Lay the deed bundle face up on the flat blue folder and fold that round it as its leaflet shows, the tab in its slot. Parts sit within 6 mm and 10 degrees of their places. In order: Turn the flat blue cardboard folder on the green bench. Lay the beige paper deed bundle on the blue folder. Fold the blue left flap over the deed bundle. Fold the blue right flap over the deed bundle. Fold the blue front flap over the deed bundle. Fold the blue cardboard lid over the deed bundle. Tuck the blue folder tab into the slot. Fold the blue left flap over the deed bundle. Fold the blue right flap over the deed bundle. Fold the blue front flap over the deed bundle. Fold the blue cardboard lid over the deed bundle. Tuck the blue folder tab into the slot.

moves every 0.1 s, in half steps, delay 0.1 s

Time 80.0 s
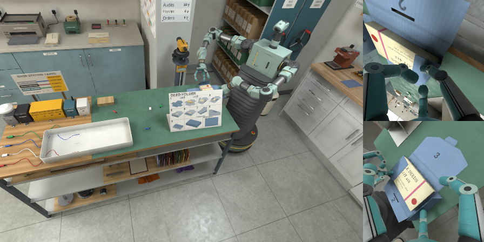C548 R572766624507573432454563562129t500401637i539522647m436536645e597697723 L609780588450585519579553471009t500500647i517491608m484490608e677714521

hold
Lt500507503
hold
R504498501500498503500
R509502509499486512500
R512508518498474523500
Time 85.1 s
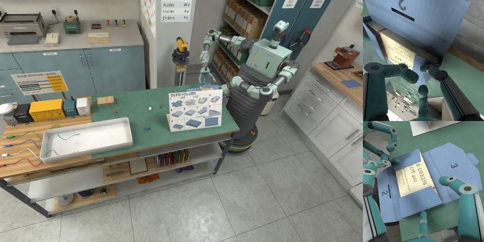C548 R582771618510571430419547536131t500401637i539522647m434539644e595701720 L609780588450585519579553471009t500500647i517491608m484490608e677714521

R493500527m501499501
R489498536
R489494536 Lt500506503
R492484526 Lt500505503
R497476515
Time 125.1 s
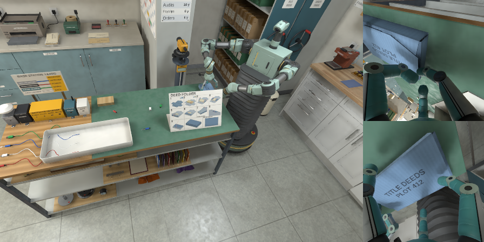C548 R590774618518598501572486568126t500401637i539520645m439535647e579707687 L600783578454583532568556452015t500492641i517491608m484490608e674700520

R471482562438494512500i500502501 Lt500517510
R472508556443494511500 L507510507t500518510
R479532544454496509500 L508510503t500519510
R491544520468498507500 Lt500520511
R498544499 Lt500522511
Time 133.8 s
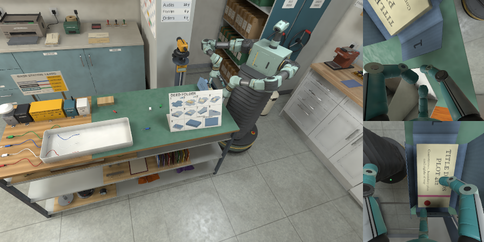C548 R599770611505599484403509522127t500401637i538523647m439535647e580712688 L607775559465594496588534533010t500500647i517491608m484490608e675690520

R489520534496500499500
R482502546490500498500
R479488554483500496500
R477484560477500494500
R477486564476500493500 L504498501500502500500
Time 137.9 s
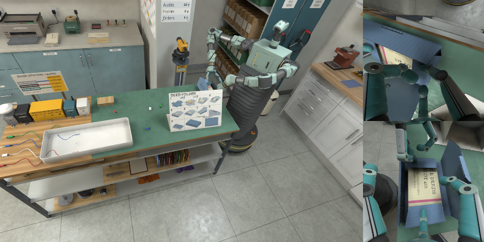C548 R593767615502569428403518515127t500401637i538523647m438536647e597700722 L604778588470592525581538455010t500500647i517491608m484490608e666692529

R504504498 L502506504503502500500
R504502501 L502504501
Rm499501501
L503500500
Rm497502500
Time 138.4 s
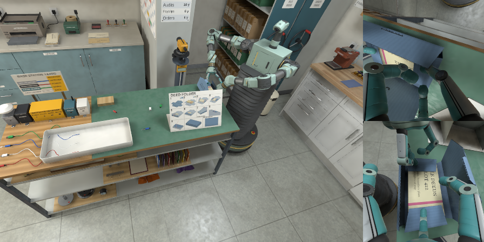C548 R594768615502569428403518515126t500401637i538523647m439535647e597700722 L604780589471592527581539455010t500500646i517491608m484490608e666693529

hold
Rm497501498 Lt500501501
hold
Rm497501497 L503494500500498500500
R505492496504500501500 L502478501498490496500
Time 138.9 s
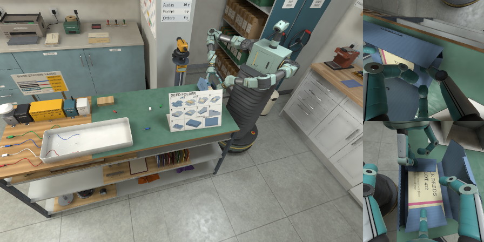C548 R594768615502569428403518515127t500401637i538523647m438536646e597700722 L604780588471592527581539455010t500500647i517491608m484490608e666693529

R510486492510502502500m499500499 L499460502496480492500
R512480489518500503500m500500501 L493448503496466485500
R515478489523500502500m502499502 L490444500495454482500
R516482492527500500500 L487450498496446478500
R515486493528500498500 L486460495499442477500
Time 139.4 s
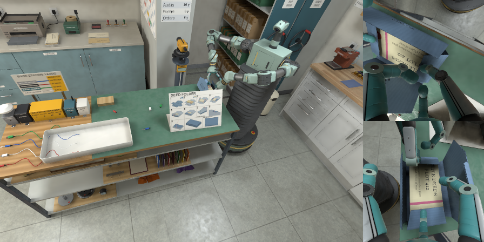C548 R595765613501577436403516517128t500401637i538523647m438536646e595702719 L602772588474595518592530474010t500500647i517491608m484490608e664686533

R513494495528500495500 L486472492502444477500t500500499
R512496496523498495500 L487482491504448481500
R511498498521498495500 L490490490504458483500
R508496499515498496500 L493494493504466488500
hold
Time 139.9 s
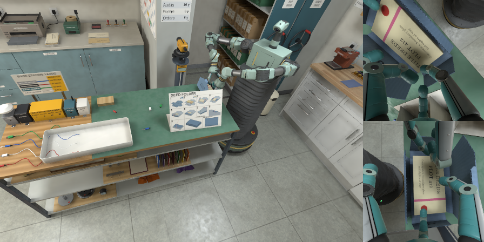C548 R597765613504586449403516519127t500401637i538523647m439535647e591706712 L600769586482598513598517506010t500500646i517491608m484490608e661684538

R506496499506500499500
hold
L503496500500498500500
hold
hold
R499506509504500498500 L505494486498506503500
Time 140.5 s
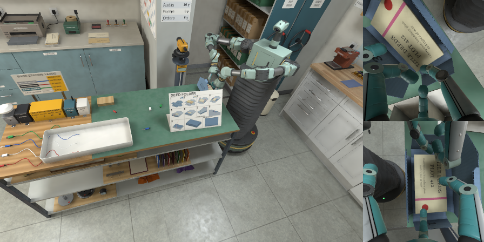C548 R597765613505587451403516519127t500401637i538523647m439535647e590706711 L599769586483598512598515511010t500500646i517491608m484490608e661684539

R494514523505500496500 L509492470497516508500
R487520540 L514490449494526513500
R483522552 L519488435493534517500
R480518559498500499500 L521492429492538519500
R479514561 L522500427492540521500
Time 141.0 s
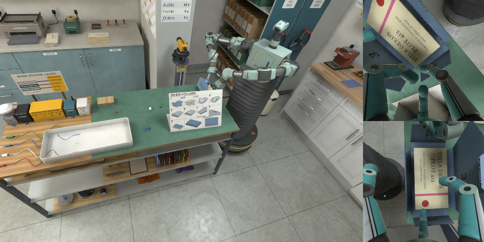C548 R595768619506588453404518520127t500401637i538523647m439535647e593703716 L601768579479597512598522497010t500500646i517491608m484490608e666682531

R478514558494498498500 L520512431492540521500
R479518554491498499500 L518522432492542521500
R483524542488498496500 L517536438494542523500
R485530528488500496500 L514550446494540523500
R492528511487500498500 L510568465499536519500e521548473
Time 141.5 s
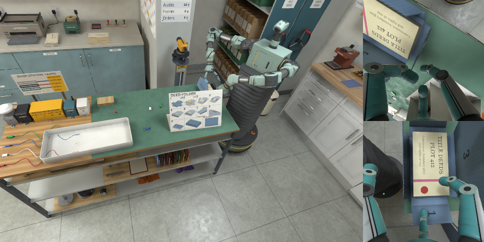C548 R591772629508585448404520518127t500401637i538523647m439535647e599697724 L603771566468594515589535469010t500500646i517491608m484490608e675685520

R499524502488500496500 L501578491500530514500e491534506
R502518497491500499500 L492566526500522510500e467520533
R502514497 L482546556e451514551
R504510498m498501500 L480524567e455516549
Rm497502499 L481510565502502501500e461514546
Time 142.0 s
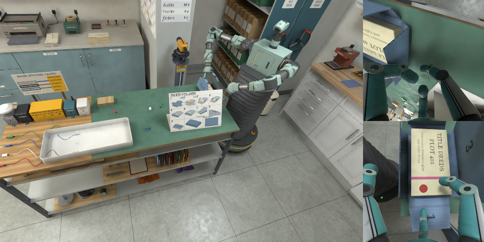C548 R590777630510582443404522516126t500401637i538523647m440534647e599697724 L602784567464591520579542455010t500500646i517491608m484490608e670690524

Rm496504499 L486502554502500501500
Rm493505499 L489498544
Rm491506498 L492496536
Rm490506498 L493496531
Rm489507497 L493496527i499499501
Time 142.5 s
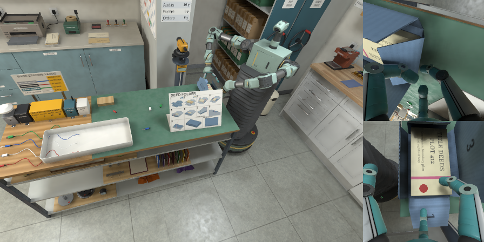C548 R590777630509582444404522517126t500401637i538523647m440535647e599698724 L599785577463591521579542455010t500500646i517491608m484490608e666691530

L495494524
R503504500m489507496 L498494520
L497494518t500499501
L499496519t500498500i500501500
Rm491505496 L501498513
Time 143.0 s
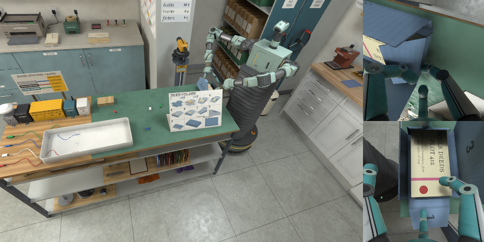C548 R590776629509582444404522517128t500401637i538523647m437536646e599698724 L598784580463591521579542455010t500502647i516490609m484490608e664690532

Rm494504497 L503502507t500497499
R503504500m496502499 L504504498
R501492506496502499500m499501501 L506508492
R498480513492502501500m502500502 L506510487t500498499
R493468534486502502500m503499503 L506510487
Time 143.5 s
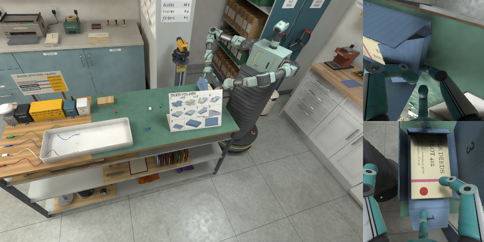C548 R590776630509582444404522517129t500401637i538523647m436537646e599697725 L598785580464591521579542455009t500499647i516491609m484490608e665691532

R488460555481500506500m505498503 L507506490t500499499
R484464572480498508500m503498501 Lt500501500
R480472574479498509500m501499499e550454543
R482490561480498508500m499500498
R487506540482500505500 Li501499499
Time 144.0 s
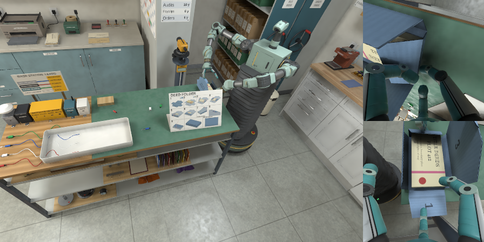C548 R587771641506575434403520514125t500401637i538523647m441535648e608686733 L598786579463591521579542455009t500499646i516491609m484490608e665692531

R495514518486500502500
R500514503490500500500
R504508498494498501500
R505502496 Li500500501
Rm500500501
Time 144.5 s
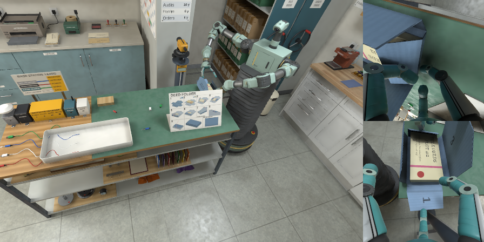C548 R586773644505570429403520512127t500401637i538523647m438536646e610688734 L598786579464591521579542455010t500500647i517490607m484490608e665692531

hold
Rm501499502
Rm503498501
Rm505497501
Rm506497500
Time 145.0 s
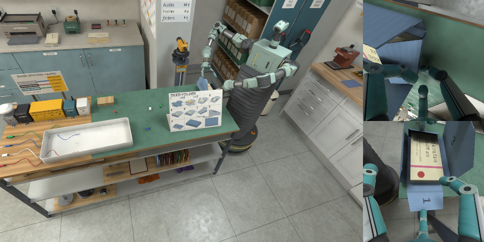C548 R586773644506570429403520512128t500401637i538523647m437536647e609688734 L598786579464591521579542455010t500500647i517490608m484490608e665692531

Rm507496500
R503498495m506497499 Li500501500
Rm504498499
Rm501500500
Rm498501501
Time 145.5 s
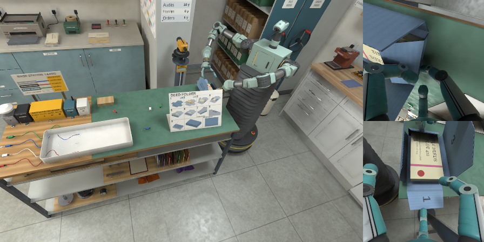C548 R586773644506570429403520512125t500401637i538523647m441534646e609688734 L598786579463591521579542455009t500500647i517491608m484490608e665692531

R504496498m496502502 Li499500500
Rm498501502
Rm498501501
Rm500500499
Li500500501
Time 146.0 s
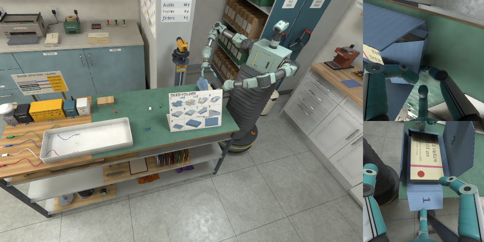C548 R586773643506570429403520512127t500401637i538523647m438536648e609688734 L598786579464591521579542455009t500500647i516491608m484490608e665692531

R497500505500504500500m501500499
R490506515500508500500
R488516514500508500500
R495528507 Li501499500
R502526490
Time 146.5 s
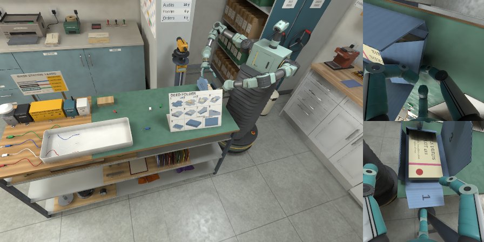C548 R584774645503570428403520515127t500401637i538523647m439536647e609689734 L598786579463591521579542455009t500500647i516491609m484490608e665692531

R510518473500502500500
R514500466
R514480466
R514470466
R517470463 Li500501499
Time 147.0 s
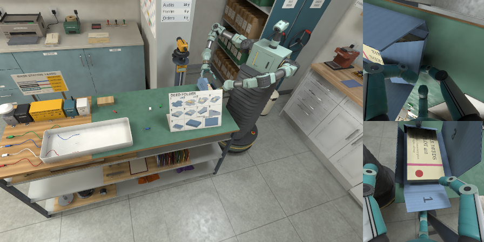C548 R585776640503570428403520516127t500401637i538523647m439536647e606690732 L598786579464591521579542455010t500500647i517490609m484490608e665692531

R517480458
R517490455
R516498457
R514500463 Li499500500
R511498474 Li499500501
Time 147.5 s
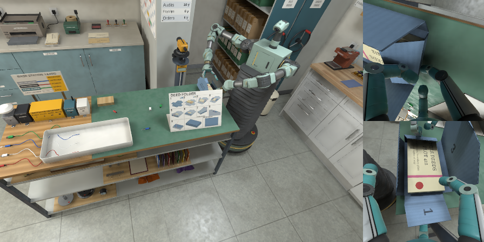C548 R588774633503570429403520516127t500401637i538523647m439536647e603692729 L598786579464591521579542455009t500500647i517491608m484490608e665692531

R510494483
R508490489
R507488490m500499501
R508486489 L505498503i500499500
R508486486m501497501 L507496507
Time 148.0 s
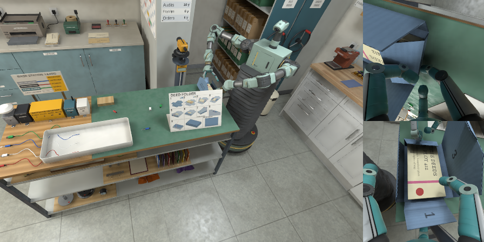C548 R589773630503570428403520516128t500401637i538523647m438536647e602693728 L598786579464591521579542455009t500500647i516491609m484490608e665692531

R508486481m502497501 L510496510
R511490478m503496500 L512492511i501500500
R512492476m504497500 L513492509500502500500
R512496476m504498500 L511490508
R511496478m503500500
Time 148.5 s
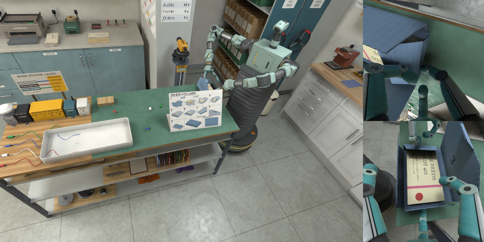C548 R590772626503570429403520516126t500401637i538523647m440534647e601695727 L600786580464591521579542455010t500501647i517490608m484490608e665691531

R509498480m502502500 L505492506
R508498481m500504500
R509498484m499504500
R506498487497500500500m499504501
R507498490m500502501 Lt500497498
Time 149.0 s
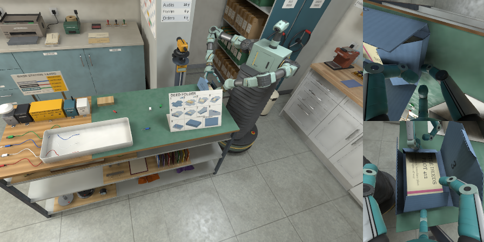C548 R591772623503570429403520516128t500401637i538523647m437537646e600696725 L600785581464591521578542454011t500502648i517490609m484490608e665690531

Rm503499502
Rm507494503 L503496502t500496498
R501498506m511490503 L508494496t500496498
R497498518m514487503 L513492485
R495492531m514486503 L523486475500500500500t500496498
